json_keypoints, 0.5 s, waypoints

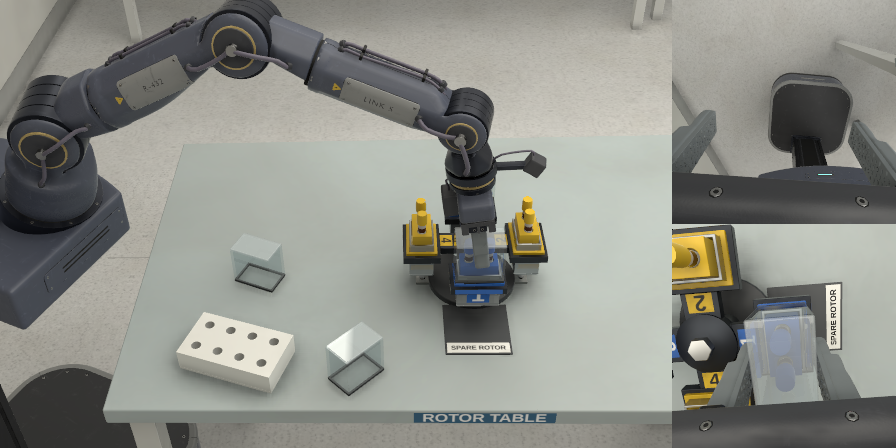R 240 -804 141, 6 -12 -99, -91 -42 0, 45. L 434 186 362, 0 0 -100, 0 -100 0, 110. Base. Camera -719 -1106 1015, 67 38 -64, 45 -89 -5
{"right": {"points": [233.0, -788.8, 260.4, 269.1, -789.7, 141.4, 210.2, -817.4, 141.5]}, "left": {"points": [434.3, 186.2, 481.5, 434.0, 121.3, 361.5, 433.9, 251.3, 361.6]}, "base": [0.0, 0.0, 0.000]}

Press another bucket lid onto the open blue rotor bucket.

{"right": {"points": [234.0, -790.7, 258.7, 264.2, -792.1, 139.4, 215.2, -815.0, 139.5]}, "left": {"points": [434.2, 186.2, 482.0, 434.0, 121.2, 361.9, 434.0, 251.2, 362.0]}}
